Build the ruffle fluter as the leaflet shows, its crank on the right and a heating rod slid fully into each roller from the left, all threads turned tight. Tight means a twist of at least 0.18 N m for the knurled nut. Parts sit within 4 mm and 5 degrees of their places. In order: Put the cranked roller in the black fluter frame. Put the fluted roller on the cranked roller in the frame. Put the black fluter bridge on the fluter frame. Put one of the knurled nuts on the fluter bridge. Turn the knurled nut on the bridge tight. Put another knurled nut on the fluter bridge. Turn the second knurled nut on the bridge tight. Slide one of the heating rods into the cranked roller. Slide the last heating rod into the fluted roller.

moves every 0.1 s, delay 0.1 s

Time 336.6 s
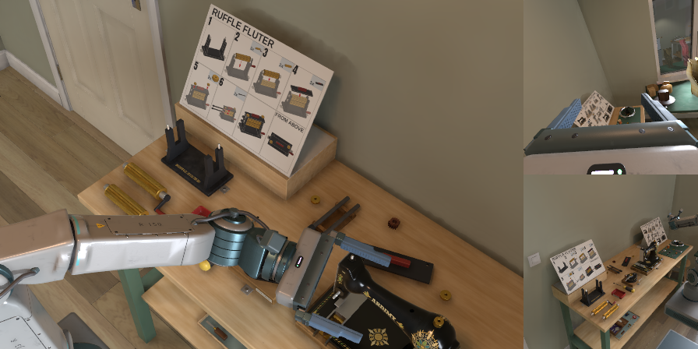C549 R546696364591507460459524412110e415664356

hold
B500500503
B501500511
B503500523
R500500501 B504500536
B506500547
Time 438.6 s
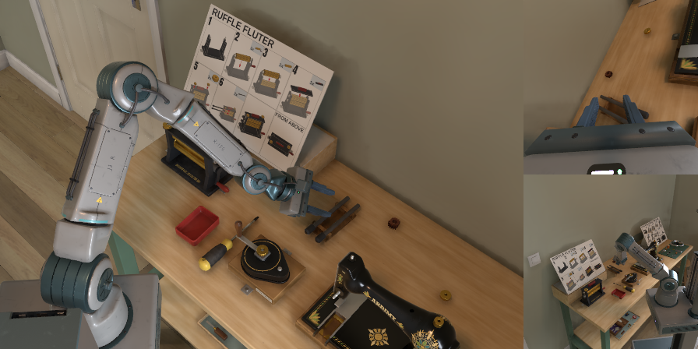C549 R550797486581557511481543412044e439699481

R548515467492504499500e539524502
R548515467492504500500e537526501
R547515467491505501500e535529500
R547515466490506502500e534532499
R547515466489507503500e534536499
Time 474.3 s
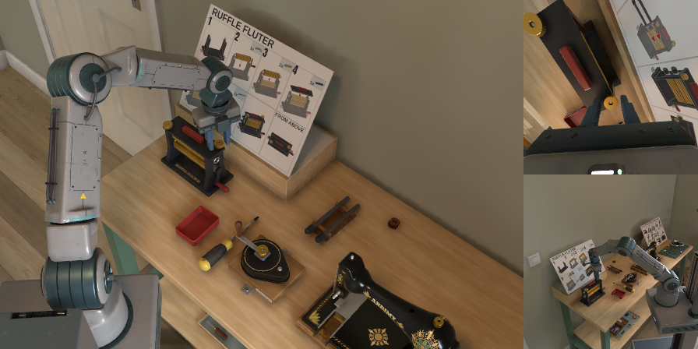C549 R477793533500600500585500553035e417694481

hold
R500500500500500500465
hold
hold
hold
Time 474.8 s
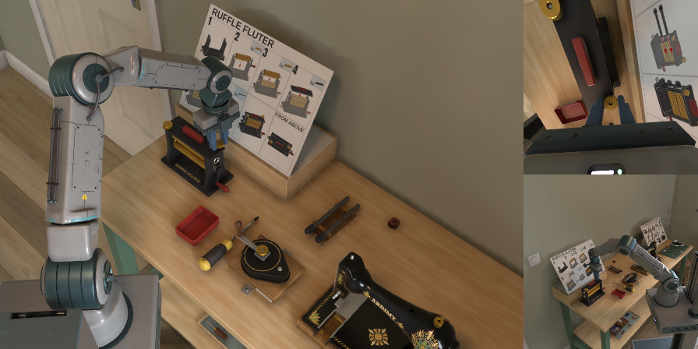C549 R477793533500600500578500563025e418694480

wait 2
R500500499500524500500
R500500499500547500500
R500500499500558500500
R500500499500559500500
R500500499500559500500
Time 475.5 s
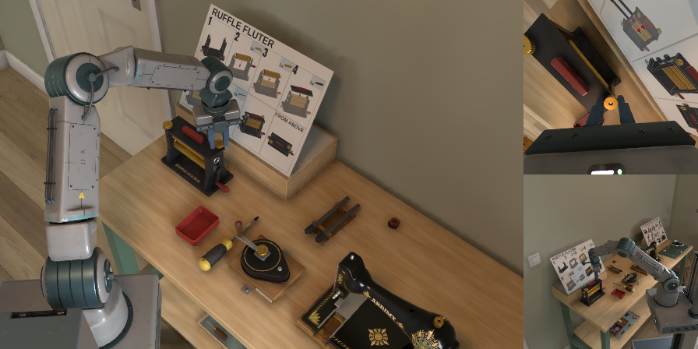C549 R477793533500600500599500516025e415697483

R500500499500559500500e482517512
R500500499500559500500
R500500499500559500500
R500500499499559500500
R499500499499559500500
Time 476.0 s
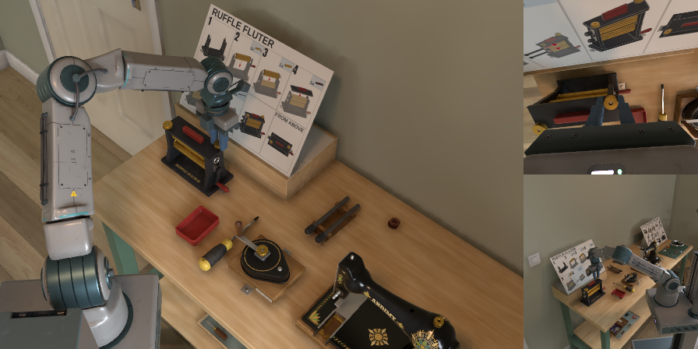C549 R477793533500600500563500422024e406705488

R499500499499559500500
R499500499499559500500
R499500499499558500500
R499500500499558500500
R499500500499558500500
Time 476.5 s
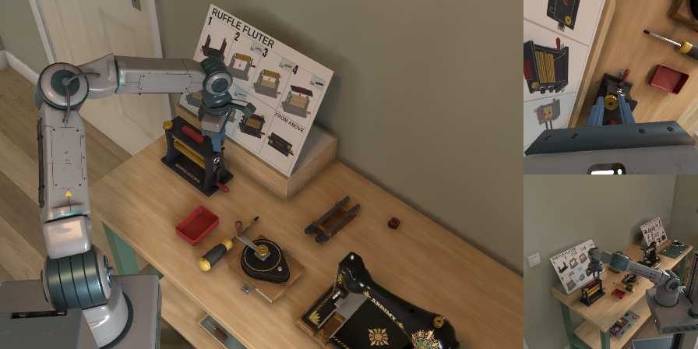C549 R477793533500600500464500407024e401713493

R499500500499559500500
R499500500500559500500
R499500500500559500500e493519507
R500500500500559500500
R500500500500559500500
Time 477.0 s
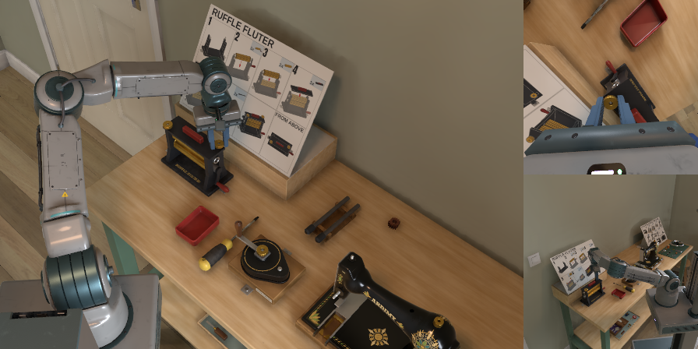C549 R477793533500600500401500485024e397721496

R500500500500558500500
R500500500500555500510
R501500500500536500500
hold
R501500499500502500500
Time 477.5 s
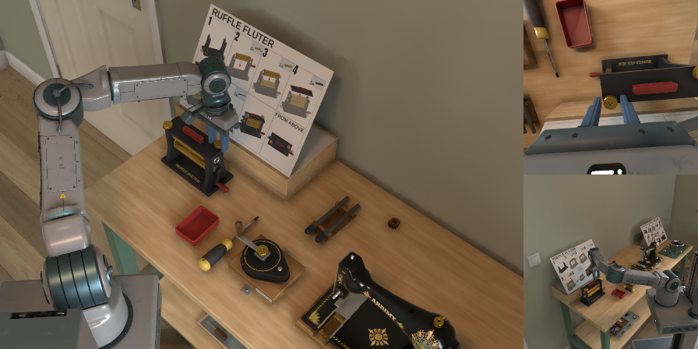C549 R477793533500600500428500570034e395728498

R500500499500496500500
R500500500500477500500e500499500
R500500500500455500500
R500500500500444500500
R500499500500442500500
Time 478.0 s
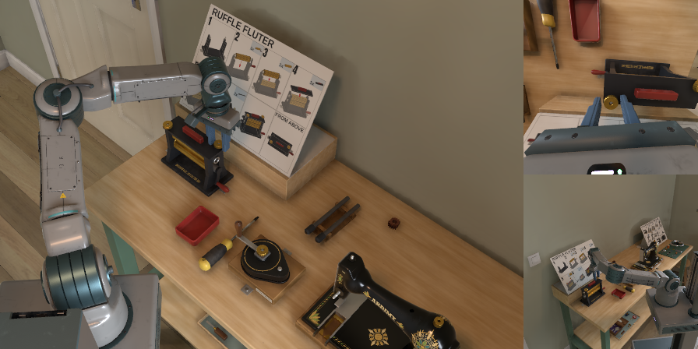C549 R477793533500600500411500546034e396727498

R500499500500441500500
R500500500500441500500
R500500500500441500500e505487495
R500500500500441500500
R500500500500441500500
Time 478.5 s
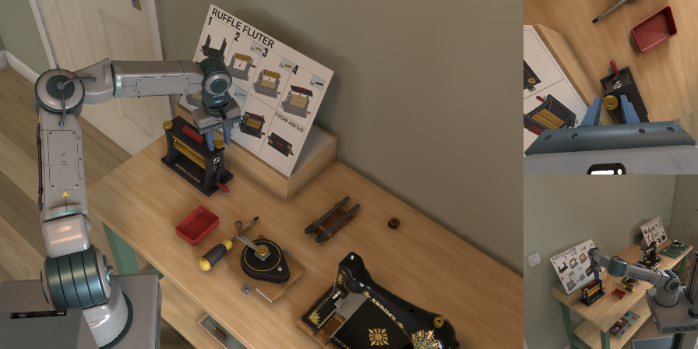C549 R477793533500600500416500446034e398718495

R500499500500442500500
R500499500500442500500
R499500500500441500500
R500500500500441500500
R501499500500441500500
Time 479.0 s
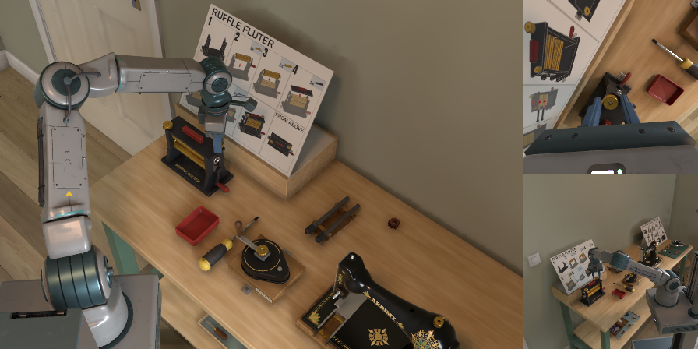C549 R477793533500600500504500400034e403710491

R500499501500441500500
R500500500500442500500
R500500500500442500500
R500500500500441501500
R500499500500441501500
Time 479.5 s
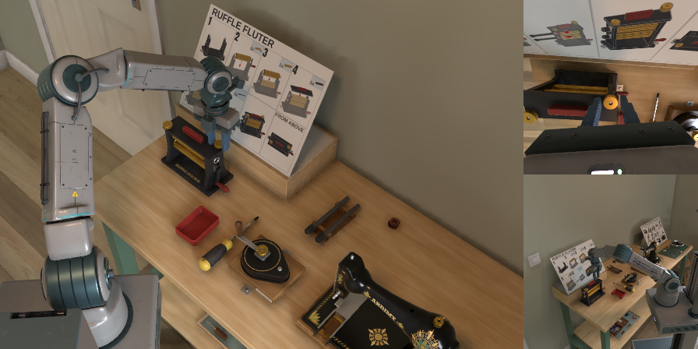C549 R477793532500600499589500454034e409701487

R500499500501442500500e513488491
R500499500501442500500
R499500500500445500500
R500500500500464500500
hold
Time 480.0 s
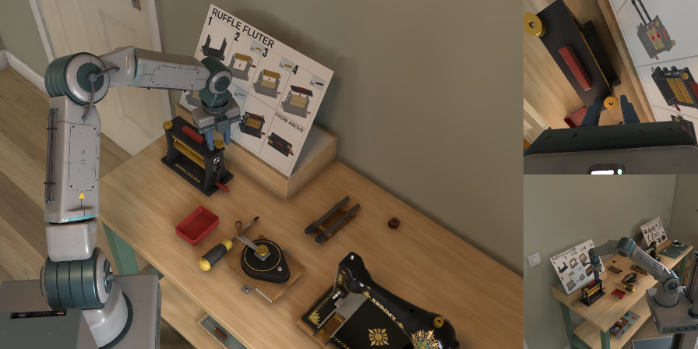C549 R477793533500600500585500552034e417695482

hold
R500500500500500500466
hold
hold
hold
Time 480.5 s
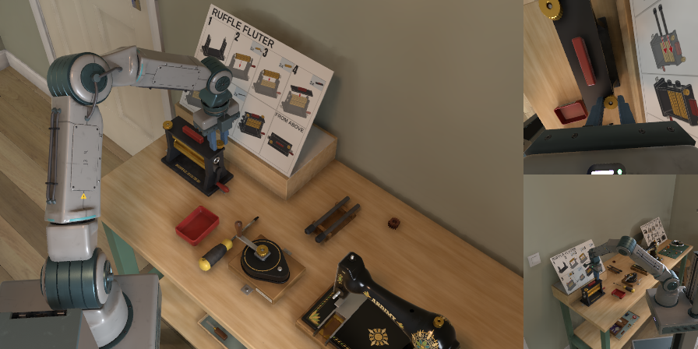C549 R477793533500600500578500563024e417694481

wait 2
R500500500500522500500
R500500500500544500500
R500500500500555500500
R500500499500555500500
R500500499500555500500
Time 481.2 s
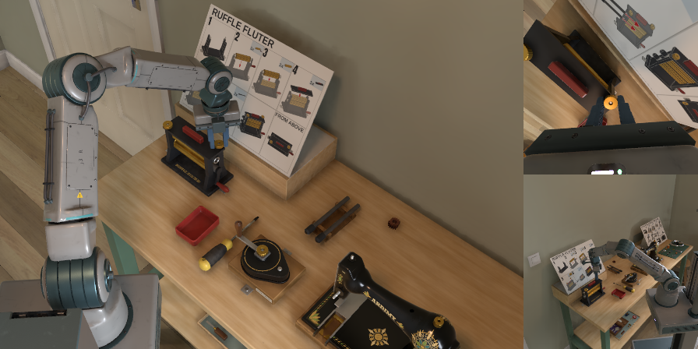C549 R477793533500600500600500509024e414697483

R500500499499556500500
R500500499499556500500
R500500499500555500500
R500500499500555500500
R500500499500555500500
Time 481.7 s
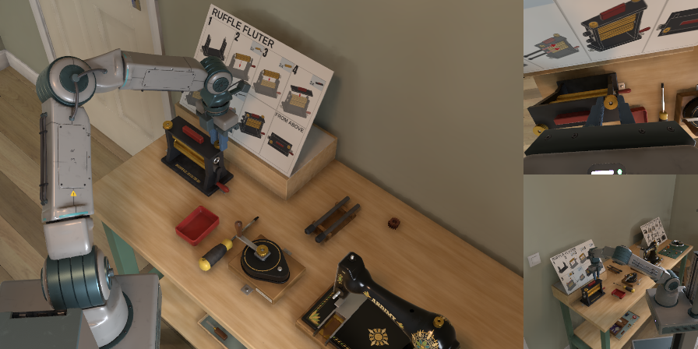C549 R477793533500600500562500422024e407704488

R500500499500555500500
R500500499500556500500
R500500499500556500500
R500500499500555500500
R500500499499555500500e490519508
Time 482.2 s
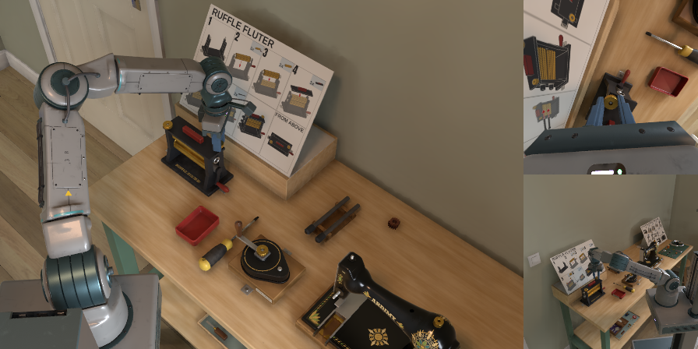C549 R477793533500600500468500405024e401712492

R500500500499552500500
R500500500499534500500
hold
R500500500500503500500
hold
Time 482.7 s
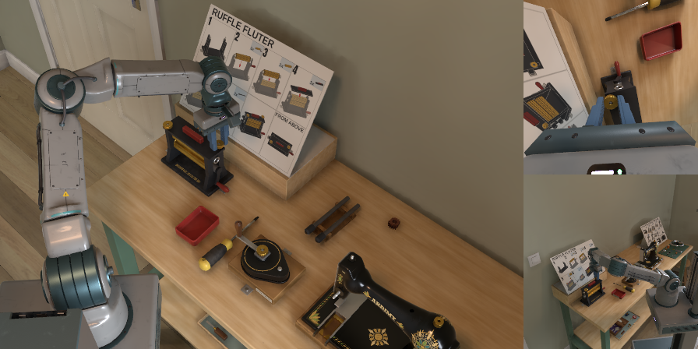C549 R477793533500600500421500439024e399718495

hold
R500500500500500500511
hold
hold
hold
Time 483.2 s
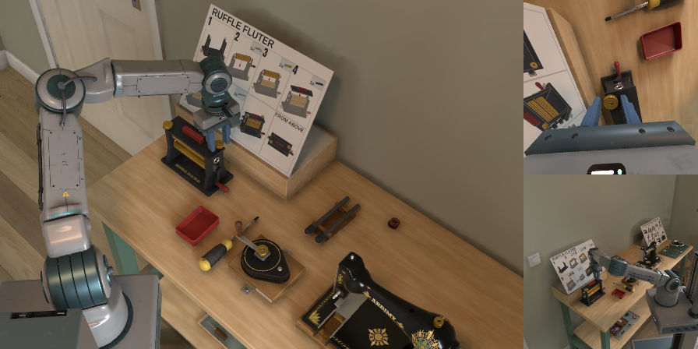C549 R477793533500600500421500439035e399718495

R500500500500497500500
R500500500500482500500
R500500500500465500500
R500499499500455500500
R500500499500453500500
R500500500500453500500
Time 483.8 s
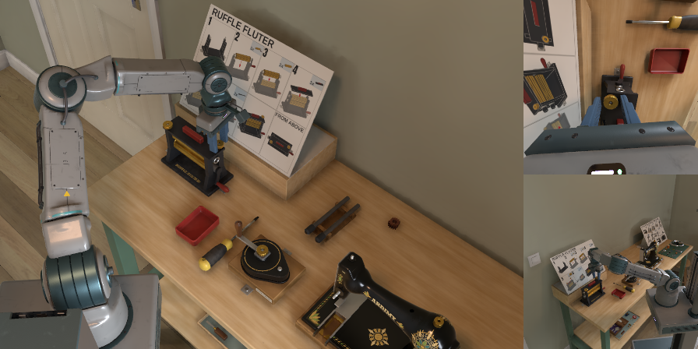C549 R477793533500600500452499412035e400714494

R500500500500457500500e506490495
R500499500500472500500
hold
hold
hold
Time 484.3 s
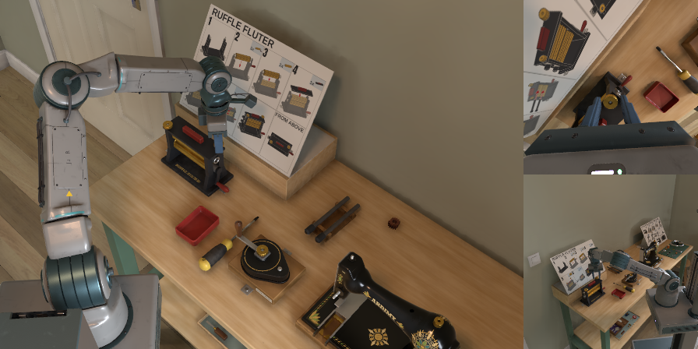C549 R477793533500600500509500400035e402710491

R500497500
R501493500500500500500
R503487498500499500500
R507483494500497499500
R516485487501494497500
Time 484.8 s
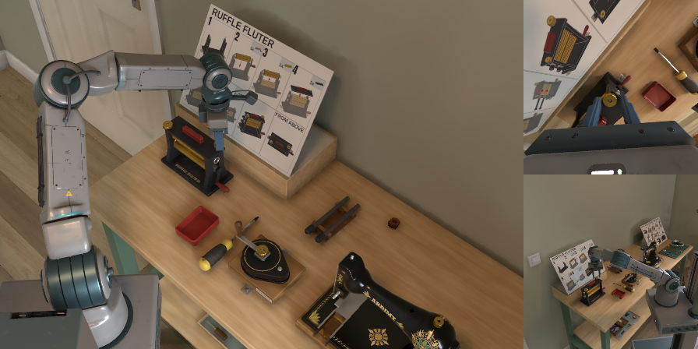C549 R478789532500600500509500400035e403709491

R525491481501491495500
R534500474500488493500
R538507470500486492491
R540514468500485491500
R542516467500485490500
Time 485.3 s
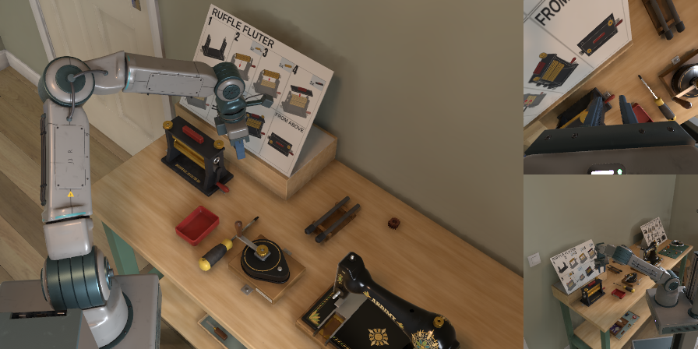C549 R493788520511599502528498404026e407704488

R543518467499485490500
R542519467499485490500
R542519467498484490500
R542518467498485490500
R542518467497485490500
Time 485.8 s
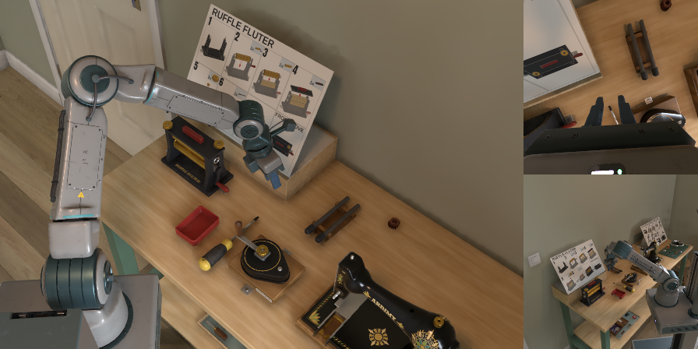C549 R515798503527596505553489416026e419702487

R540517468497486490500
R533514474497488492500
R525510480498491494500e525498493
R516506488499494496500e516499495
R509504493499497497500e510499496
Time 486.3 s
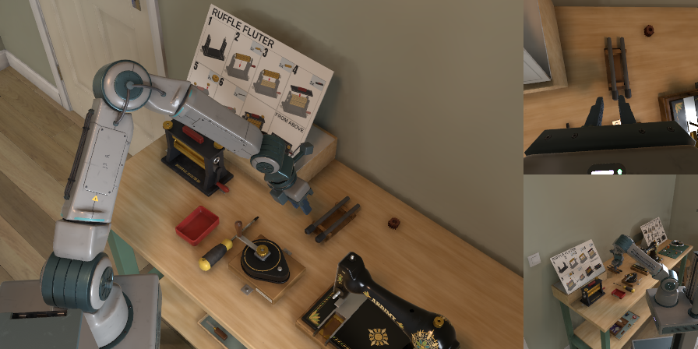C549 R532805489539592507567478429026e436700483

R504502497e505499497
Re502499499
hold
R500500500
hold
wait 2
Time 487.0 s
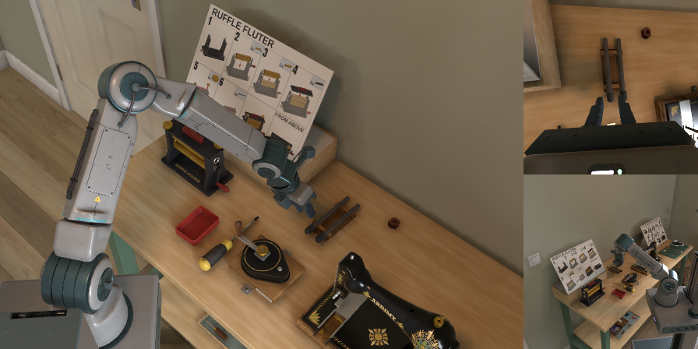C549 R533806488540591507567476430026e439700482

R499506498
R499513496
R500523493
R501528492500499500500
R503527494
R505521498
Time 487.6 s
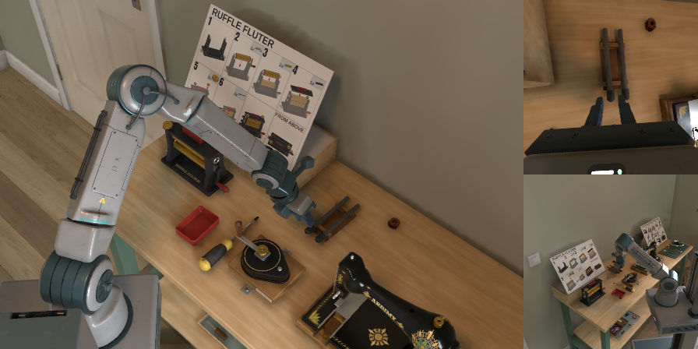C549 R533814486540591508568476431026e445701481

R505516501
R505512501
R504508500
R502505501
hold
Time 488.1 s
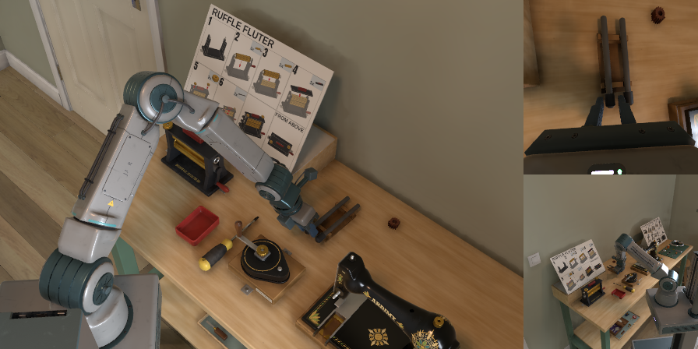C549 R536822485540591508568476431026e451705481

hold
R500500499500500500474
hold
hold
R500500500
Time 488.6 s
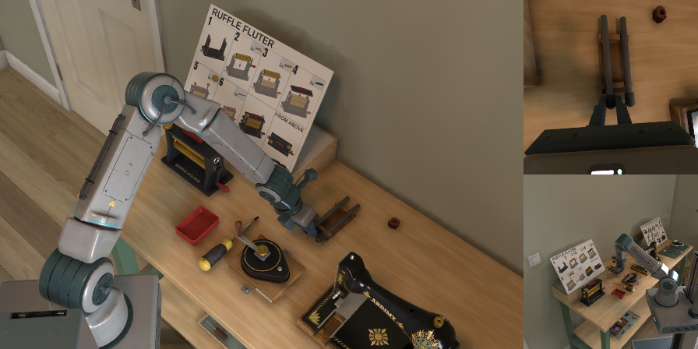C549 R536823486540591508568476431017e452705481

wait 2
R500497500
R500493500
R500484501
R499476501501501499500
R496467504504502497500
R492460507506502495500
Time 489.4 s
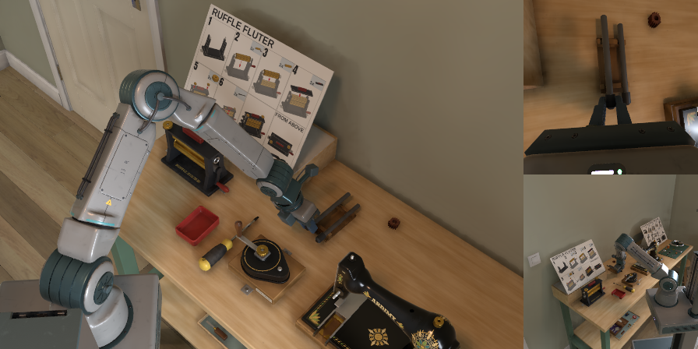C549 R536818486540591508568476431017e448703481

R488454511509503493500
R484451515511504491500
R481449518513505490500e474459461
R479447518514505491500e471464461
R476449519515504492500e460474474
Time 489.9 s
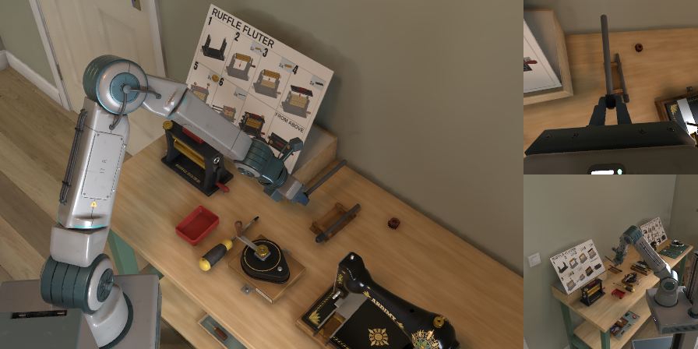C549 R529795492553583519560480423017e436685467

R474452521516504493500e451485487
R472454523517504494500
R470457524518504496500
R466464525519504498500
R462473527519504501500
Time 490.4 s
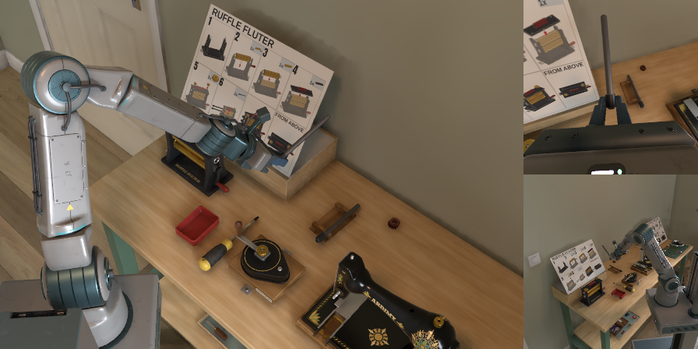C549 R515770503563568537553497415017e413676457

R458486528517505504500
R455496529516505507500
R453505530516506509500
R451510530515506511500
R450513529514506512500
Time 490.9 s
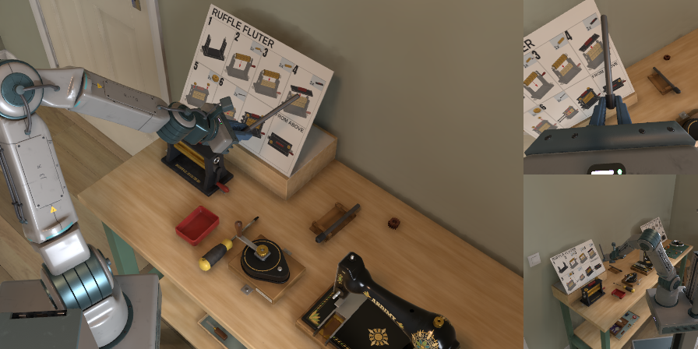C549 R494764517562560551543528414017e394677454

R449514528514506512500
R448514528513506512500
R448514528513506513500
R448514527513507513500
R449514525512507513500
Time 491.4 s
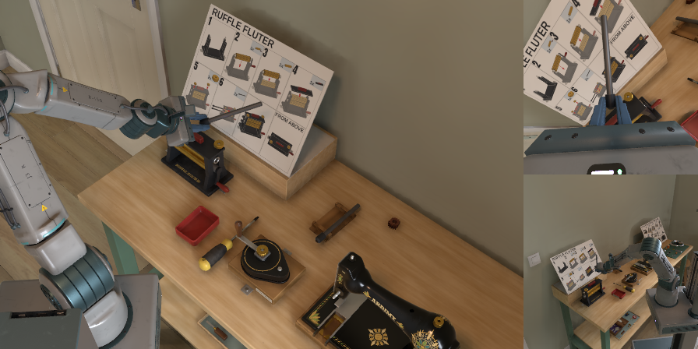C549 R467771532555560559524556421017e380682454

R448514525511507513500
R449514524510508513500
R451514523508511512500
R452513522505513510500
R455512520502515508500
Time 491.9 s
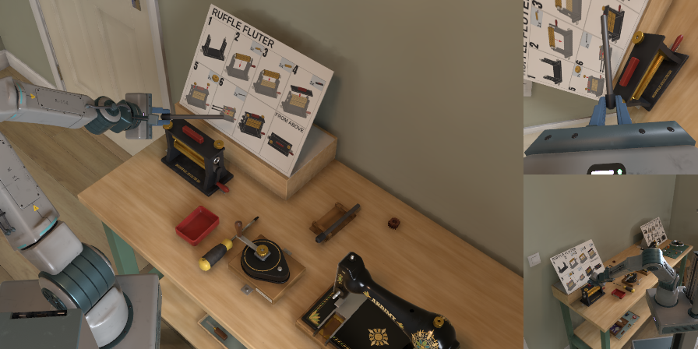C549 R441778545551560562496573432017e366690454

R458512518501517507500
R461513516500518505500
R464515515499519503500
R467522514499519501500
R471529514499518500500e477555517
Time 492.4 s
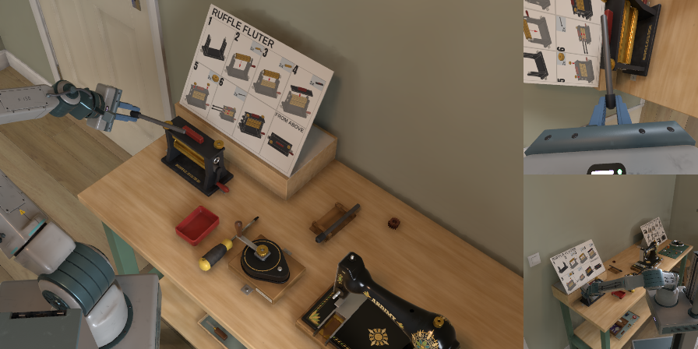C549 R420785554560566545467572439017e349708456

R480537512498515499500e486553521
R490540511498511499500e494546522
R500536508499507499500e499535519
R504529506500504500500e502524515
R505519503500502500500e502516510
